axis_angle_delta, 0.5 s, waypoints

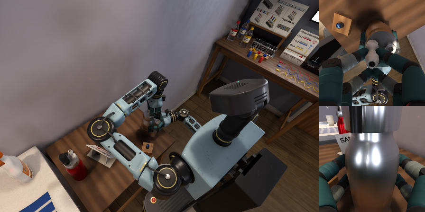R 415 23 93, 37 93 -8, 93 -37 0, 66, tips 19 -41 131, 19 42 131, -19 42 131, -19 -42 131. L 393 16 224, -1 0 -100, 90 -44 -1, 7, tips 19 12 130, 19 -11 131, -19 -4 131, -19 6 131. Base. Camera 1 401 951, 43 -46 -77, -63 -77 11

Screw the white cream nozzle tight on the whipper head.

right position: 0.0 0.0 -0.2; rotation: -0.08 0.79 0.61 0.3; gripper: 5.2; thumb: -0.1 2.6 -0.4; index: 0.1 -3.9 -1.0; middle: 0.1 -4.0 -1.0; ring: 0.1 3.8 -0.9
left position: -0.1 0.1 0.1; rotation: 0.00 0.01 -1.00 5.6; gripper: 0.9; thumb: 0.0 0.2 0.0; index: 0.0 -0.2 0.0; middle: 0.0 -0.2 0.0; ring: 0.0 0.2 0.0
base: 0.0 0.0 0.0
